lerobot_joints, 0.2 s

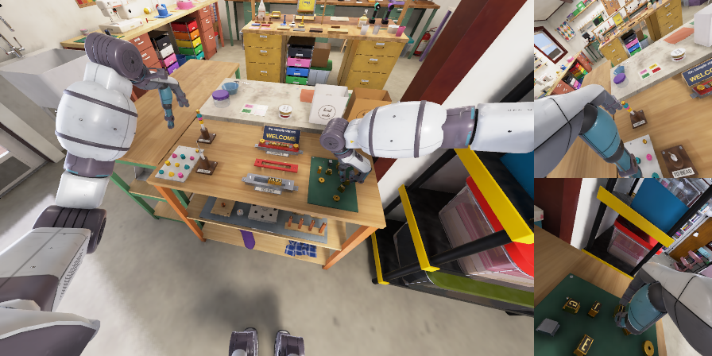R joints 109 42 -118 100 -105 99 -15, 647 -310 884, 0 -1 -100, -24 -97 1, 4, tips 21 40 153, 24 74 154, 9 54 90. L joints 57 38 -10 103 38 -96 16, 763 381 1097, 0 0 -100, -100 0 0, 119, tips 21 13 152, 30 -130 154, 6 -130 154. Torso joints 513. Base. Camera 168 4 1477, 62 4 -79, 6 -100 0
{"right_j1.pos": 109.4, "right_j2.pos": 41.9, "right_j3.pos": -118.5, "right_j4.pos": 100.0, "right_j5.pos": -104.7, "right_j6.pos": 98.5, "right_j7.pos": -15.4, "right_grip.pos": 3, "right_thumb_x.pos": 21.2, "right_thumb_y.pos": 39.8, "right_thumb_z.pos": 152.6, "right_index_x.pos": 23.9, "right_index_y.pos": 74.1, "right_index_z.pos": 154.4, "right_middle_x.pos": 8.7, "right_middle_y.pos": 54.4, "right_middle_z.pos": 89.8, "left_j1.pos": 57.2, "left_j2.pos": 37.9, "left_j3.pos": -10.0, "left_j4.pos": 102.7, "left_j5.pos": 37.8, "left_j6.pos": -95.8, "left_j7.pos": 15.6, "left_grip.pos": 100, "left_thumb_x.pos": 21.4, "left_thumb_y.pos": 13.5, "left_thumb_z.pos": 151.9, "left_index_x.pos": 29.9, "left_index_y.pos": -129.6, "left_index_z.pos": 153.6, "left_middle_x.pos": 5.8, "left_middle_y.pos": -130.1, "left_middle_z.pos": 154.5, "t1.pos": 512.5, "forward.pos": 0.0, "left.pos": 0.0, "turn_left.pos": 0.0}

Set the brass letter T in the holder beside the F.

{"right_j1.pos": 111.4, "right_j2.pos": 42.1, "right_j3.pos": -117.7, "right_j4.pos": 102.6, "right_j5.pos": -104.7, "right_j6.pos": 99.8, "right_j7.pos": -17.5, "right_grip.pos": 0, "right_thumb_x.pos": 22.3, "right_thumb_y.pos": 53.3, "right_thumb_z.pos": 149.1, "right_index_x.pos": 25.7, "right_index_y.pos": 61.7, "right_index_z.pos": 151.1, "right_middle_x.pos": 8.7, "right_middle_y.pos": 54.4, "right_middle_z.pos": 85.8, "left_j1.pos": 57.1, "left_j2.pos": 37.9, "left_j3.pos": -9.9, "left_j4.pos": 102.7, "left_j5.pos": 37.8, "left_j6.pos": -95.7, "left_j7.pos": 15.6, "left_grip.pos": 100, "left_thumb_x.pos": 21.3, "left_thumb_y.pos": 13.5, "left_thumb_z.pos": 151.9, "left_index_x.pos": 30.0, "left_index_y.pos": -129.6, "left_index_z.pos": 153.6, "left_middle_x.pos": 5.8, "left_middle_y.pos": -130.1, "left_middle_z.pos": 154.5, "t1.pos": 512.8, "forward.pos": 0.0, "left.pos": 0.1, "turn_left.pos": 0.0}
